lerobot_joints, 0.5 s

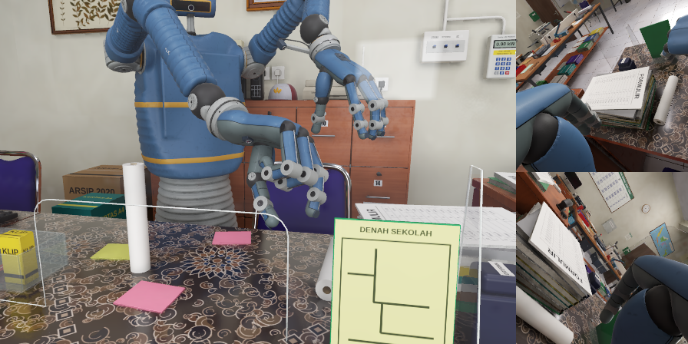R joints 105 5 10 61 -16 19 -26, 1033 -238 137, 52 -18 -83, 79 48 38, 31, tips 26 35 198, 27 115 200, 11 70 119, -18 65 106. L joints 126 9 36 87 92 36 -103, 824 87 256, 0 0 -100, -100 0 0, 154, tips 26 17 196, 37 -167 199, 7 -168 200, -22 -169 194. Torso joints 279. Camera 1500 -602 319, -83 53 -19, 54 84 0
{"right_j1.pos": 105.4, "right_j2.pos": 4.5, "right_j3.pos": 9.9, "right_j4.pos": 61.1, "right_j5.pos": -15.6, "right_j6.pos": 19.1, "right_j7.pos": -25.9, "right_grip.pos": 20, "right_thumb_x.pos": 26.2, "right_thumb_y.pos": 35.4, "right_thumb_z.pos": 197.6, "right_index_x.pos": 27.2, "right_index_y.pos": 115.1, "right_index_z.pos": 199.6, "right_middle_x.pos": 10.7, "right_middle_y.pos": 69.7, "right_middle_z.pos": 119.1, "right_ring_x.pos": -18.3, "right_ring_y.pos": 64.6, "right_ring_z.pos": 106.3, "left_j1.pos": 126.2, "left_j2.pos": 9.2, "left_j3.pos": 35.8, "left_j4.pos": 86.9, "left_j5.pos": 92.0, "left_j6.pos": 35.7, "left_j7.pos": -102.7, "left_grip.pos": 100, "left_thumb_x.pos": 26.4, "left_thumb_y.pos": 17.3, "left_thumb_z.pos": 196.4, "left_index_x.pos": 37.1, "left_index_y.pos": -167.0, "left_index_z.pos": 198.5, "left_middle_x.pos": 7.0, "left_middle_y.pos": -167.6, "left_middle_z.pos": 199.6, "left_ring_x.pos": -22.1, "left_ring_y.pos": -168.6, "left_ring_z.pos": 193.7, "t1.pos": 279.2}

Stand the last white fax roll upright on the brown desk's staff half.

{"right_j1.pos": 93.8, "right_j2.pos": 3.3, "right_j3.pos": 13.3, "right_j4.pos": 46.9, "right_j5.pos": -25.4, "right_j6.pos": 20.5, "right_j7.pos": -26.0, "right_grip.pos": 20, "right_thumb_x.pos": 26.3, "right_thumb_y.pos": 34.6, "right_thumb_z.pos": 197.4, "right_index_x.pos": 27.0, "right_index_y.pos": 114.9, "right_index_z.pos": 199.6, "right_middle_x.pos": 10.6, "right_middle_y.pos": 69.8, "right_middle_z.pos": 119.4, "right_ring_x.pos": -18.3, "right_ring_y.pos": 64.5, "right_ring_z.pos": 106.4, "left_j1.pos": 126.2, "left_j2.pos": 9.3, "left_j3.pos": 35.9, "left_j4.pos": 86.9, "left_j5.pos": 92.2, "left_j6.pos": 35.8, "left_j7.pos": -102.9, "left_grip.pos": 100, "left_thumb_x.pos": 26.4, "left_thumb_y.pos": 17.3, "left_thumb_z.pos": 196.4, "left_index_x.pos": 37.1, "left_index_y.pos": -167.0, "left_index_z.pos": 198.5, "left_middle_x.pos": 7.0, "left_middle_y.pos": -167.6, "left_middle_z.pos": 199.6, "left_ring_x.pos": -22.1, "left_ring_y.pos": -168.6, "left_ring_z.pos": 193.7, "t1.pos": 279.3}
